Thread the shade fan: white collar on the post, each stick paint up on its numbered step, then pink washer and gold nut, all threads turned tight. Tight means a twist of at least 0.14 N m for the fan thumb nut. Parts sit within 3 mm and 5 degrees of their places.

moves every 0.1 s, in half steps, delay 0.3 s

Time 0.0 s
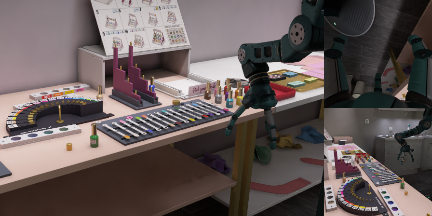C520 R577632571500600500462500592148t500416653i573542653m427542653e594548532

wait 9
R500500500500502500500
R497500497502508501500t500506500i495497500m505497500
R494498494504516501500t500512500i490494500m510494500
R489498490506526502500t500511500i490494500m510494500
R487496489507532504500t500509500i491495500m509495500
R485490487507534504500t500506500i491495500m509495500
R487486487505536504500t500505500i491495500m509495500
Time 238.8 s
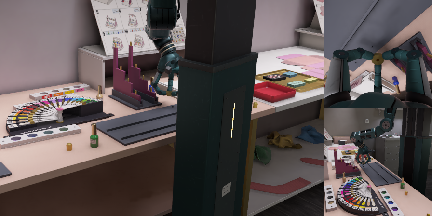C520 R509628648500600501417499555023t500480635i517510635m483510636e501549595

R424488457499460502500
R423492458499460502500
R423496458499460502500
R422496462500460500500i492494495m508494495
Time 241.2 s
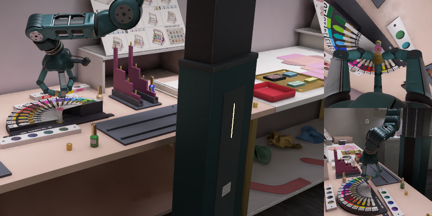C520 R421617601500600501444501417022t500480635i517510636m483510636e476546583

Ri496495497m504495497
Ri496495497m504495497
Ri496495497m504495497
Ri496495497m504495497
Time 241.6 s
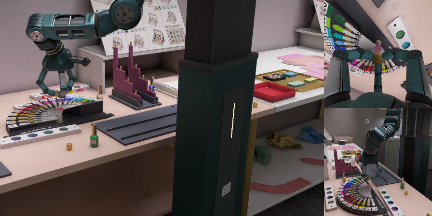C520 R421617601500600501445500417023t500480635i517510636m483510636e476546583

Ri496495497m503495497
R500500500498502499500i496495497m503495497
R500506500498512499500i496495497m503495497
R498510499499522497500i496495497m503495497
R498514499499528497500i496495497m503495497
R497514501498530499500i496495497m503495497
R500514500498530499500i497495497m503495497
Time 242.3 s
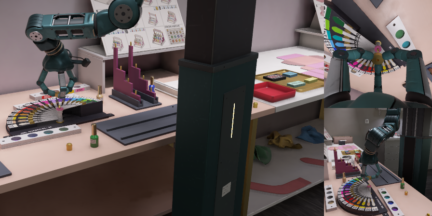C520 R421618601501600500438500421023t500480635i517510636m483510636e474545583

R498512499498528499500i497495497m503495497
R498514499499528497500i497494497m503495497
R497514501499528497500i497494497m503495497
R500512500498518499500i497494497m503495498
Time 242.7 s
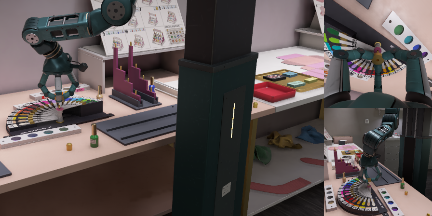C520 R421621601501600499424500434023t500480635i517510636m483510636e471544584

R500510500i497494497m503495498
R502510501500500500500i497494497m503495498
R500510500i497494497m503495497
R500510500i497494497m503495497
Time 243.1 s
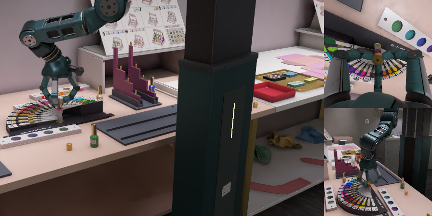C520 R421624600502600497415500447023t500480635i517510636m483510636e466541586

R498506499i497494497m503495497
Ri497494496m503495497
Rt500505497i496494496m503495497
Rt500504498i497494497m503495498
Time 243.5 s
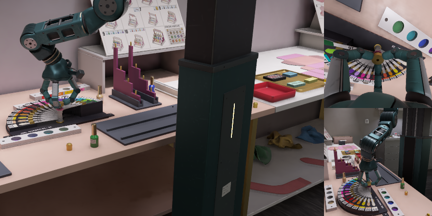C520 R421626600502600498415500447023t500480635i517510636m483510635e465541586

Ri497494497m503495498
Rt500505497i496494496m504494497
R500502500504500501500t500506497i495493495m505493496
R500504500505508504500i495493496m504494497
R500504500503542503500i494492495m505493496
R498504499502582501500t500507496i493492495m506493495
R498504499500602500500t500508496i492491494m508492494
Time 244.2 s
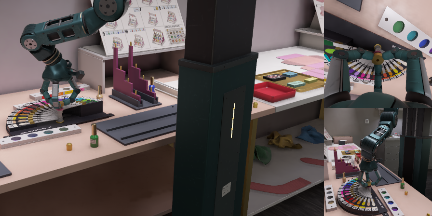C520 R421626600501600499415500447023t500480635i517510635m483510635e465541586

R500504500500608500500i492491494m508491494
R500502500498608499500i492491494m508491494
R500502500498608499500i492491494m508491494
R500502500498608499500i492491494m508491494
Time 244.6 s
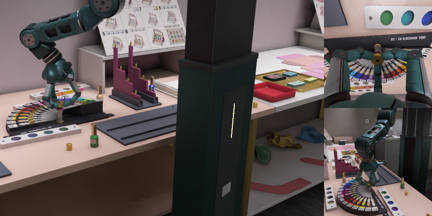C520 R421626601499600501401499510022t500480635i517510634m483510635e461539590

R500502500500608500500i492491494m508491494
R501502498500608500500i492491494m508491494
R501502498500606500500i492491494m508491494
R501502498498606499500i492491494m508491494
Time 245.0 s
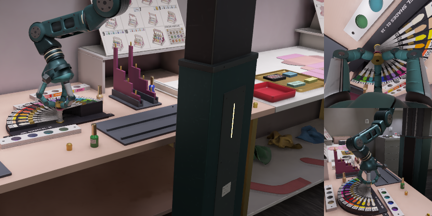C520 R421626601500600501436499577022t500480635i517510635m483510635e466541594

R499502497498608499500i492491494m508491494
R499502497500608500500i492491494m508491494
R499502497499608502500t500508495i492491494m508491494
R499502497499608502500i492490494m508491494
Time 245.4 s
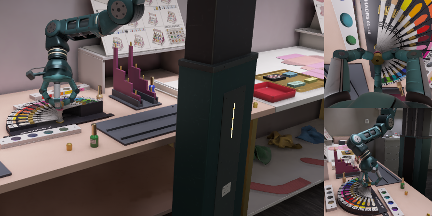C520 R421626601500600500497500600022t500480635i517510635m483510635e475544593

R499502497500608500500i492490494m508491494
R499502497502606501500i492490494m508491494
R499502497502604501500t500506497i494493496m506493496
R499502497502596501500t500502499i498497499m502497499
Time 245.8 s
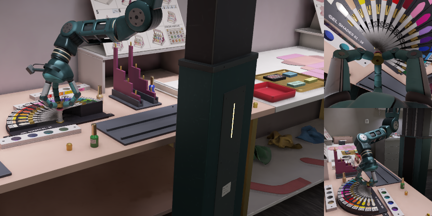C520 R421626601500600500567500574022t500481635i517510635m483510635e488548588

R499502497500586500500t500499500i501500500m499500500
R498502499501568503500t500498500
R498502499501540503500t500498500i501501500m498501500
R498502499t500497500i502501500m498501500
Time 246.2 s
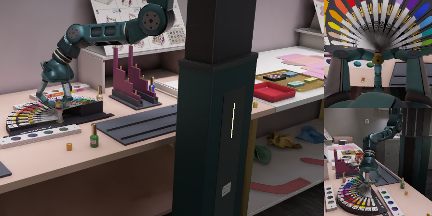C520 R421626601501600500600499505024t500480635i517510635m483510636e499550583

Rt500497500i503502500m497502500
Ri502501499
hold
R502500501501498498500t500499501i501501500
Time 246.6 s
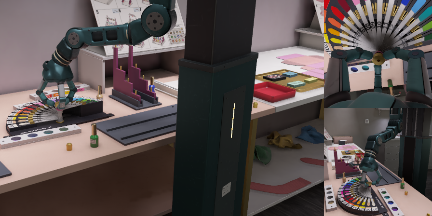C520 R421626600500600500599500487029t500477635i520511636m481511636e500550582

R502498501501494498500t500498501i501501501
R501498503500480500500
R503500503500454500500t500499501m499501501
R502502501501432498500
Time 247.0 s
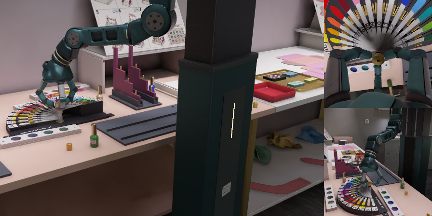C520 R421627600500600500599500489033t500475635i521512635m478512636e500550582

R500500500500414500500
R497500501498400499500
R497498501498390499500
R497498503500388500500
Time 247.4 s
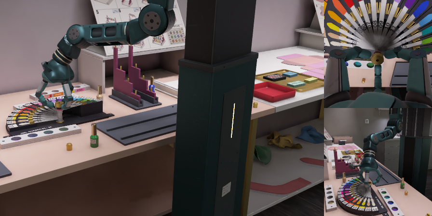C520 R422627601501600501594499533035t500474636i522513636m478513637e497550584

R499500502500388500500
R500500500498388499500
R500500500498386499500
R497500501499388497500
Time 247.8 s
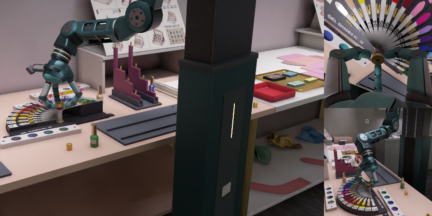C520 R421626601500600501552499585035t500474636i522513636m477513637e489549588

R498500499501388498500
R498498499501388498500
R501500498499388497500
R500498500498388499500
